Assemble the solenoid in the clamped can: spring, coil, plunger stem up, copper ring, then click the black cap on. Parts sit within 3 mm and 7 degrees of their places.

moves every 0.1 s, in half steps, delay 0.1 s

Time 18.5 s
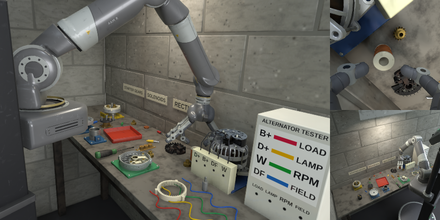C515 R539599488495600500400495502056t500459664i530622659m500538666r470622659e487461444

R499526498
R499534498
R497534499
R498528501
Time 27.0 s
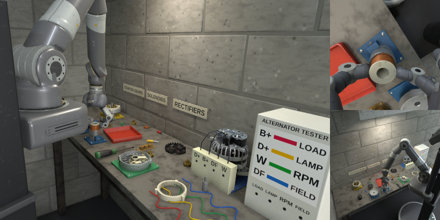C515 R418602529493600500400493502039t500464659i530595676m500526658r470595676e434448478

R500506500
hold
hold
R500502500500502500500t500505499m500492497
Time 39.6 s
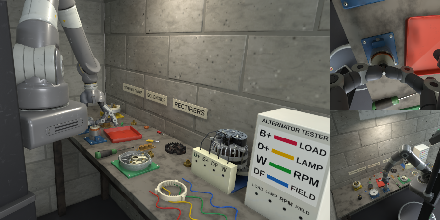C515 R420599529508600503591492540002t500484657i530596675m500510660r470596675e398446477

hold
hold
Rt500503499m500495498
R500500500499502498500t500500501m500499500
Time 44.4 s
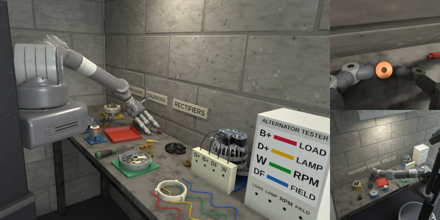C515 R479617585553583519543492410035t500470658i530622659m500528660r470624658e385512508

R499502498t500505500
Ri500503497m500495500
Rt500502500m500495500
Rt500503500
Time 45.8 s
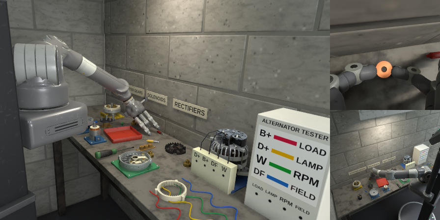C515 R479617585554583518543491410023t500474658i530608671m500521660r470619661e385512508

R500452500r500492506
R499432498i500497502r500492505
R495424494500498500500i500495503r500492505
R487426486500492500500t500504498m500494497r500492505
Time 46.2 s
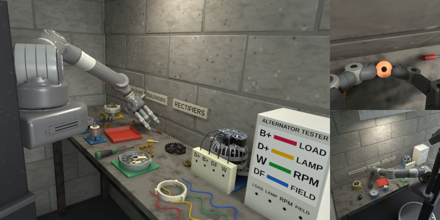C515 R479606585553582519544493410023t500474658i530607671m500521660r470608669e382502506

R474438473500478500500i500498501r500492505
R462452461500464500500t500505498i500499501m500493497r500492504
R459472455500458500500i500498501m500492496r500495502
R459486455498458501500i500499500r500497501
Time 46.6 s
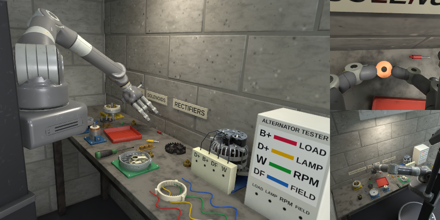C515 R473594580550582528558493419023t500474658i530603673m500521660r470600674e382484500

R459492455498460501500i500502499r500497501
R456492454498460501500t500506497i500500499
R456490454498458501500
R457490456501458502500i500500499e618426449
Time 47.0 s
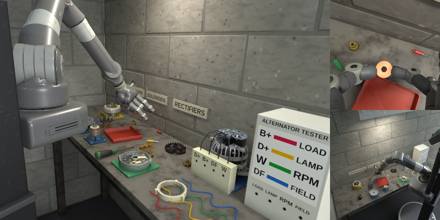C515 R462592568537582543583491444023t500474658i530602673m500521660r470596676e404455488

R455490455501454502500i500496502e610442446
R448490451499450503500i500494503e599454447
R448490450499450503500e586462448
R449490449499450503500e576470451
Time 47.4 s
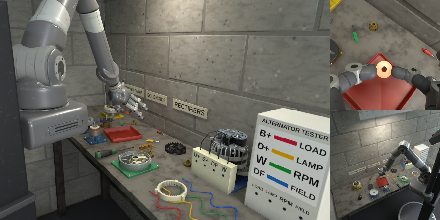C515 R453589560523582552596491472023t500474658i530599675m500521660r470595676e420446479

R450492446499448503500e576478451
R451492448499448503500
R451494448497450504500
R451494448497450504500
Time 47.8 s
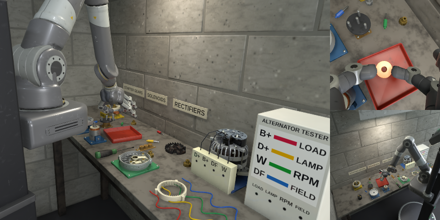C515 R441587549501582557599491511023t500474658i530596676m500521660r470595676e434440468

R453494451497452504500
R456496452497456504500e569504459
R456500454499460503500e557506466
R454508453499472503500e528504485
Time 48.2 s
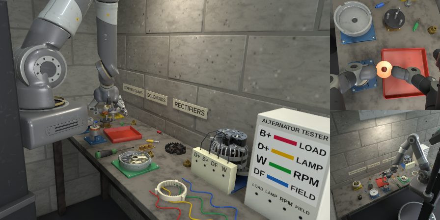C515 R429584538481582553589491545023t500474658i530596676m500521660r470595676e448439458

R458518458498484501500e501504506
R472528473t500505498i500499500m500493497e491510524
R489530490t500504498m500495498e496514529
R498518496t500503499i500504498m500497499r500504498e500510520
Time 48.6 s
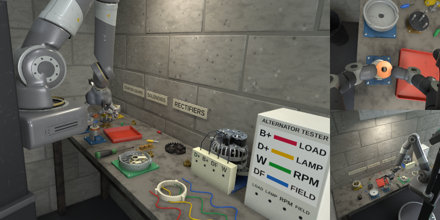C515 R420587530473582550581491558023t500474658i530595676m500521660r470595676e449439458

R502506499498500501500i500508496r500507497e501504506
Ri500509495r500509496
Ri500507496m500496498r500507496
R500502500
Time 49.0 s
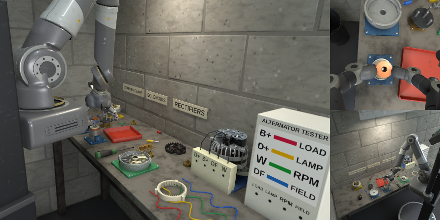C515 R420590529473583549581492558023t500475658i530601673m500521661r470601673e449441461

R497510499i500503498r500503498
R496518500
R498518501
R500516500
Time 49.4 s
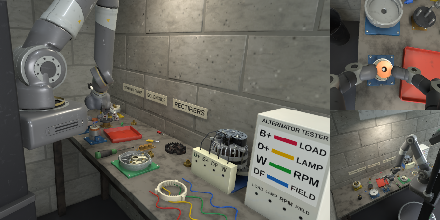C515 R419592529473583549581492558023t500474658i530606670m500521661r470606670e449442463

R501516497
R500516500
R498516501
R500514500
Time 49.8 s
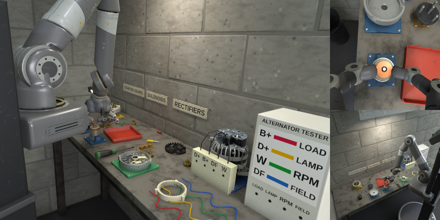C515 R419596529472583549581492558023t500474658i530606670m500521661r470606670e449445468

hold
hold
R500500500
hold
Rt500502499i500501500m500497499
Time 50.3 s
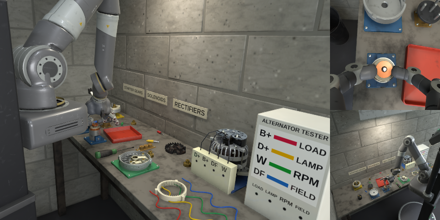C515 R419598529473583549581492558023t500474658i530606670m500521661r470606670e449446469

Rt500501500i500501500m500499500
R500500500500498500500t500499500i500499500m500501500
Rt500497500i500499500m500503500
R502500499501496502500t500495500m500504500
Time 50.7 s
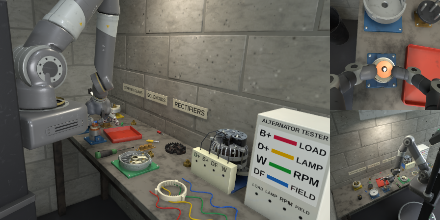C515 R419598529472583549581492559023t500474658i530607670m500521661r470606670e449446469

Rt500492500i500506497m500509500r500505497
R502494499500498500500t500488504i500510494m500516506r500511492
R498480501t500487510i500511493m500517511r500513491
R496466502t500488511i500511492r500512492
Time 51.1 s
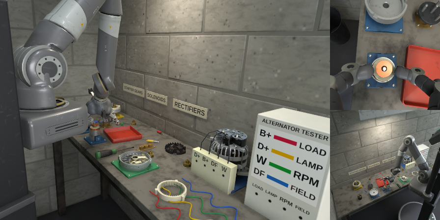C515 R419597529471583548579493560039t500467659i530611667m500530662r470611668e451446468

R494452510i500509493r500508494
R486454522499496498500t500495505i500507495r500505496
R474472543494488496500t500498502
R464490559490482494500t500498501
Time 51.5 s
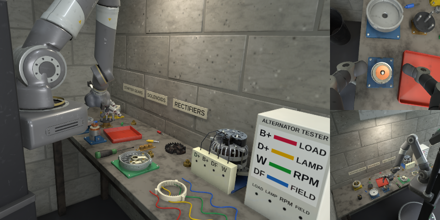C515 R418588532471583548579492561064t500455670i530623658m500543672r470623659e450441460

R466500569490480489500t500501498i500500499r500501499
R465500567492478488500t500502498i500502498e573570534
R463500566490474489500i500504497e544566546
R453502575489470485500i500503497e512564567
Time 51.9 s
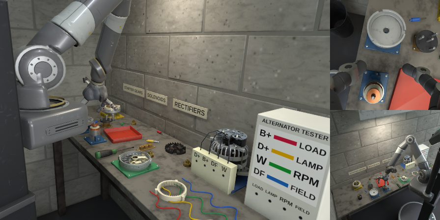C515 R409587547471589536566491575064t500455670i530621660m500542672r470625657e467456467

R445502585490466483500
R443504591491466480500i500501499
R445504590490464478500
R443504591492464477500
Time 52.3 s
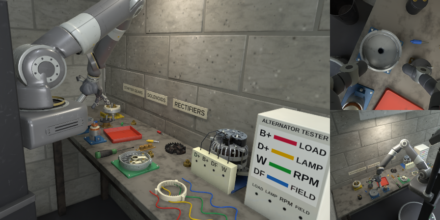C515 R399588563475594523547491588063t500456670i530624657m500542672r470625657e464467481

R443504591493464477500
R443502591498464477500e402554573
R445502590500466476500e396558565
R450504586501468478500
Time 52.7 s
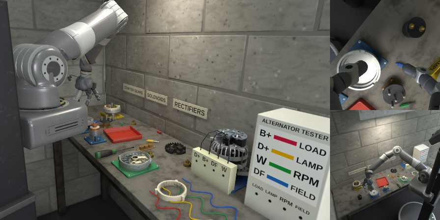C515 R387589583486598511519491598063t500456670i530625657m500542672r470625657e445480499

R453504579504472480500
R457510573504478485500
R461518567504486489500
R473528550504494494500
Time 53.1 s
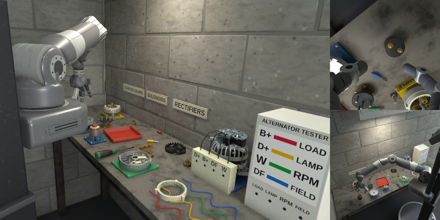C515 R376590600497600509496491600063t500456670i530625657m500542672r470625657e422494510

R487530528
R499518512
R502506504
hold
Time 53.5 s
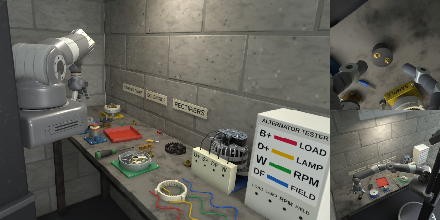C515 R372596607499600510493490599063t500456670i530625657m500542672r470625657e411505512

hold
R503498501
hold
R502502499
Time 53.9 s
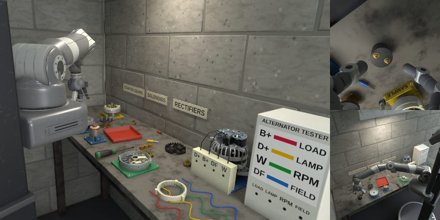C515 R372596607499599510493490599063t500456670i530625657m500542672r470625657e411504512

R503514501
R503528501
R503544501
R500552500
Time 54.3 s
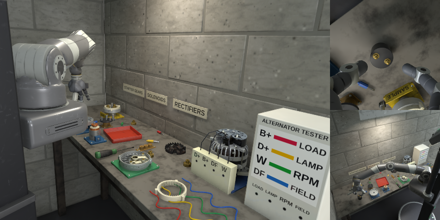C515 R373601607499599510494490599063t500456670i530625657m500542672r470625657e411508513

R499552498
R500542500
R501530502
R500520500
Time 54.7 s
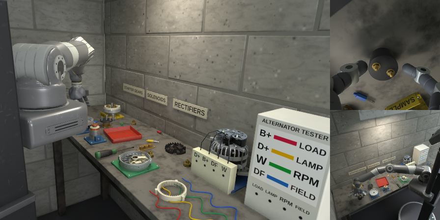C515 R373611608499599510493490599063t500456670i530625657m500542672r470625657e410514513

R500510500
R500502500
hold
hold
Rt500502497m500495492
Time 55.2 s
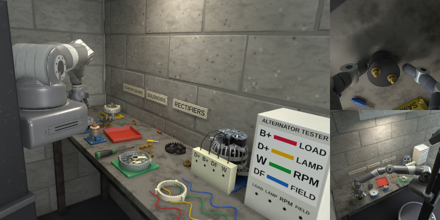C515 R373613607499599510494490599063t500456670i530625657m500542672r470625657e409515513

Rt500505492
Rm500495492
Rt500503494m500496494
Rm500495496
Rt500503502i500499501m500495500r500499501
